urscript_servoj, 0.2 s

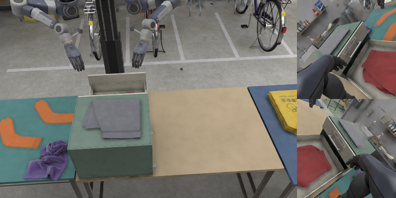R joints 70 101 -105 130 57 -38 49, 401 -158 1160, 8 4 -100, 86 50 9, 90, tips 15 -6 124, 21 100 125, 4 99 125, -13 100 121, -28 99 105. L joints 83 98 -102 127 73 -35 23, 401 215 1160, 8 -5 -100, -86 50 -9, 91, tips 15 6 124, 21 -100 125, 4 -100 125, -13 -100 122, -28 -100 105. Torso joints 766. Base. Camera 1755 222 2181, -70 3 -71, 6 100 -2
servoj([1.2176, 1.7712, -1.8258, 2.2766, 0.9917, -0.6591, 0.8597]) # right
rq_move(15) # right
set_thumb([0.015, -0.006, 0.124]) # right
set_index([0.021, 0.100, 0.125]) # right
set_middle([0.004, 0.099, 0.125]) # right
set_ring([-0.013, 0.100, 0.121]) # right
set_little([-0.028, 0.099, 0.105]) # right
servoj([1.4573, 1.7054, -1.7858, 2.2252, 1.2730, -0.6135, 0.4013]) # left
rq_move(13) # left
set_thumb([0.015, 0.006, 0.124]) # left
set_index([0.021, -0.100, 0.125]) # left
set_middle([0.004, -0.100, 0.125]) # left
set_ring([-0.013, -0.100, 0.122]) # left
set_little([-0.028, -0.100, 0.105]) # left
set_torso([0.766])
set_base([0.000, 0.000, 0.0000])

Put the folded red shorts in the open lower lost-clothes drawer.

servoj([1.2695, 1.7719, -1.7728, 2.2865, 1.0795, -0.6729, 0.7726]) # right
rq_move(0) # right
set_thumb([0.015, -0.009, 0.124]) # right
set_index([0.021, 0.104, 0.125]) # right
set_middle([0.004, 0.104, 0.125]) # right
set_ring([-0.013, 0.103, 0.121]) # right
set_little([-0.028, 0.100, 0.105]) # right
servoj([1.4941, 1.7010, -1.7342, 2.2319, 1.3454, -0.6489, 0.3356]) # left
rq_move(0) # left
set_thumb([0.015, 0.010, 0.123]) # left
set_index([0.021, -0.104, 0.124]) # left
set_middle([0.004, -0.105, 0.125]) # left
set_ring([-0.013, -0.105, 0.122]) # left
set_little([-0.028, -0.103, 0.103]) # left
set_base([0.000, 0.000, 0.0001])
